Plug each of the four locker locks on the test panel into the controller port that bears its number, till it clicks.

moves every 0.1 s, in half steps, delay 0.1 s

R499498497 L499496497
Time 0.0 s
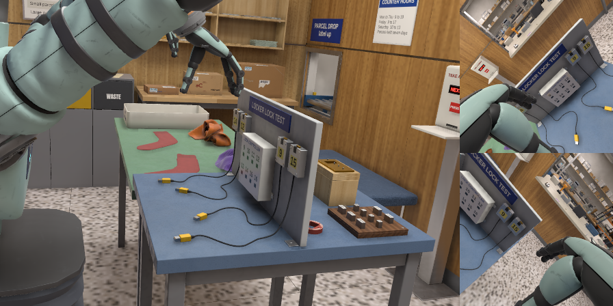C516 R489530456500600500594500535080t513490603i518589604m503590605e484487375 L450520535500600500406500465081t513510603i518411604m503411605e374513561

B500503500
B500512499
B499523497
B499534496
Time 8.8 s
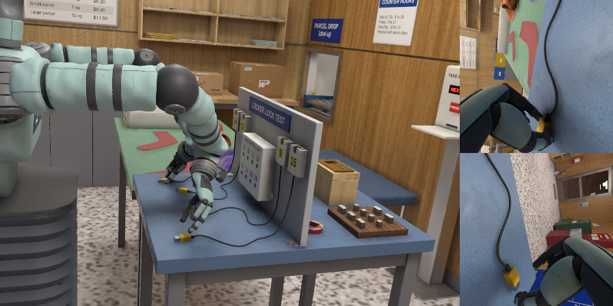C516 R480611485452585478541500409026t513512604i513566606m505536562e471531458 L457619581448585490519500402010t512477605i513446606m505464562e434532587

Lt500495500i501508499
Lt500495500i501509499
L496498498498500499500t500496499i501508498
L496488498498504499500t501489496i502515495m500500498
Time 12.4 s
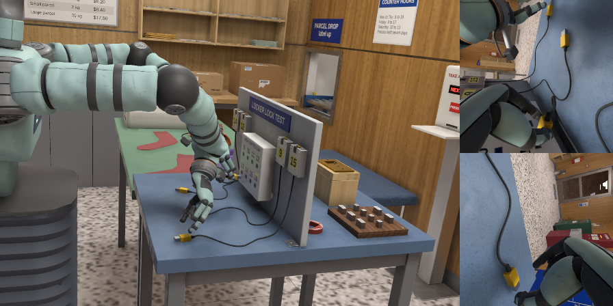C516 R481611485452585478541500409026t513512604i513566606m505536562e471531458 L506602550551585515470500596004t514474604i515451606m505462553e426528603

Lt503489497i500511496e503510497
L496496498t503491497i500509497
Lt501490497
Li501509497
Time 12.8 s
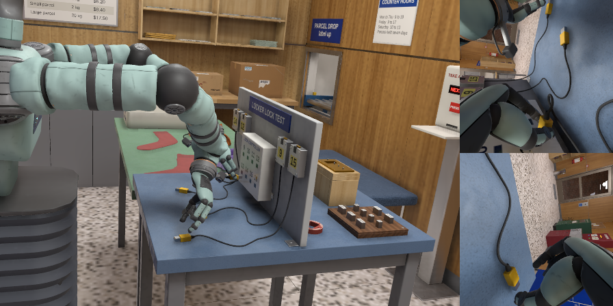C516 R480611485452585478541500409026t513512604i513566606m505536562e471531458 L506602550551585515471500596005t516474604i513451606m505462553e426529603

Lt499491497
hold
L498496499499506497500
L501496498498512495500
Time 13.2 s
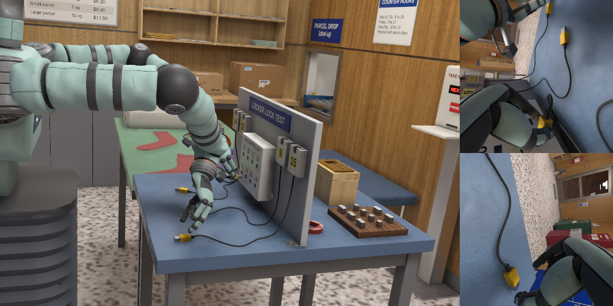C516 R480611485452585478541500409026t513512604i513566606m505536562e471531458 L507602550551585515471500596005t516474604i513450606m505462553e426529603

L500498500498514495500
L502498501498514495500t499491498
L503496499498512495500t499490497i502511496
L503496499498512495500t498490497
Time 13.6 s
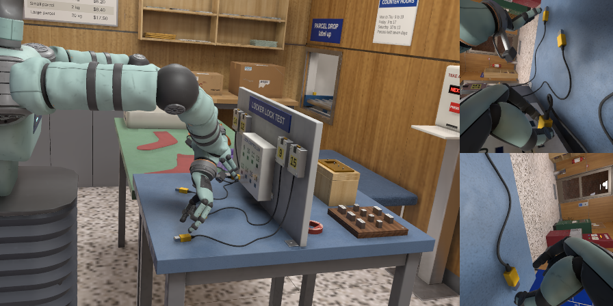C516 R480611485452585478541500409026t513512604i513566606m505536562e471531458 L508602550556583508482503598005t515474604i513450606m505462553e424538607

Li501509497
L498496499i502510497
Li502509497
Lt500491498
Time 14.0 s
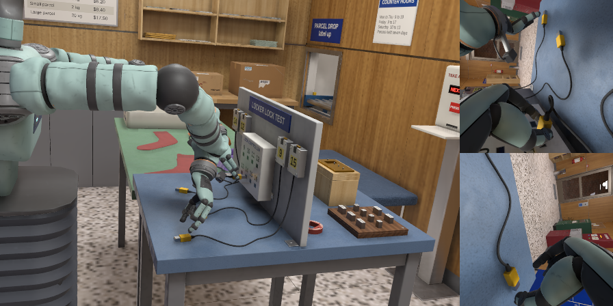C516 R480611485452585478541500409026t513512604i513566606m505536562e471531458 L508602550557582505486504599005t514474604i513450606m505462553e423542608

Li501510497
hold
L496496498496496500500
L496496498488490502500
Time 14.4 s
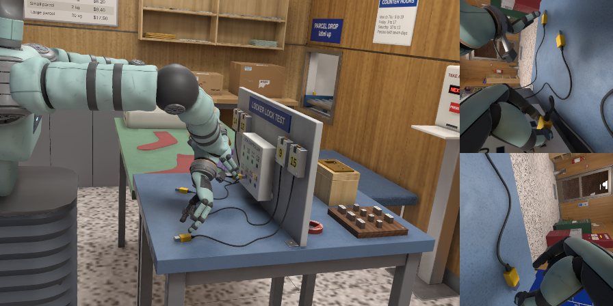C516 R480611485452585478541500409026t513512604i513566606m505536562e471531458 L508602550557582505485504599005t513474604i513450606m505462553e423542608

L496496498487488501500
L496496498489490500500
L500498500494494500500
L504498502
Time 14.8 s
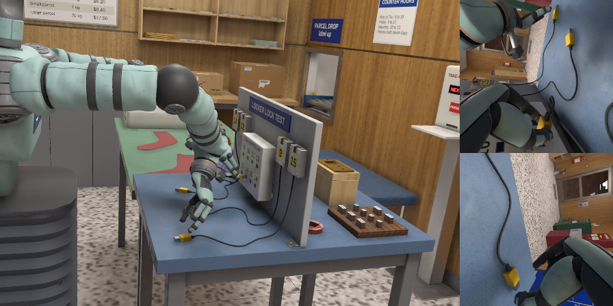C516 R480611485452585478541500409026t513512604i513566606m505536562e471531458 L508602550556583502478513597005t513474604i513450606m505462553e422543609

L504496500
L506496500
L506498502
L506498502t499489497i502511497
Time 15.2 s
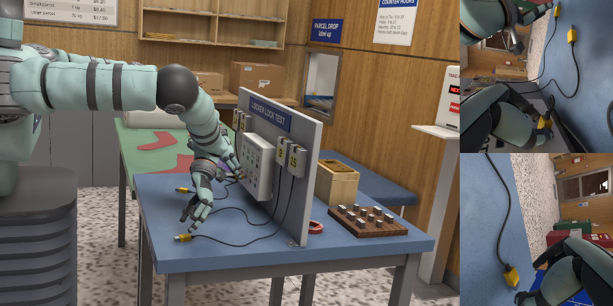C516 R480611485452585478541500409026t513512604i513566606m505536562e471531458 L510602551556583502477513597005t515474605i513450606m505462553e422544608

Lt499488496i502513496
L504498502t499486495i503515494
Lt499484494i503517493
Lt499483494i503519492
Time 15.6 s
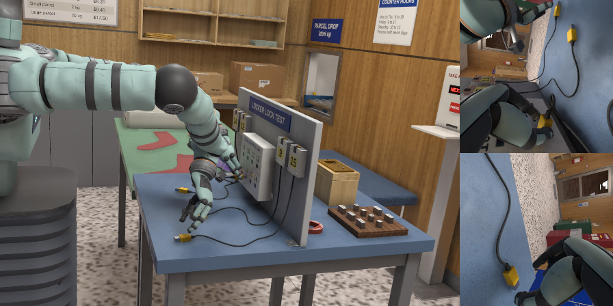C516 R480611485452585478541500409026t513512604i513566606m505536562e471531458 L510602551556583502477513597004t515473604i514450606m505462553e422545608

L504498502t499478491i503524489
L507498505t501468484i505533480
L512498507t501467482i505535478
L516498509t501467482
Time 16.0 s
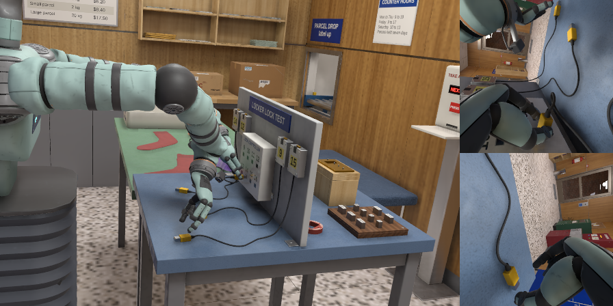C516 R480611484452585478541500409026t513512604i513566606m505536562e471531458 L511602551556583502478513597003t516472604i514450606m505462553e422546608

L519498512i507536477
L521500511
L523500512
L521500511t498469483
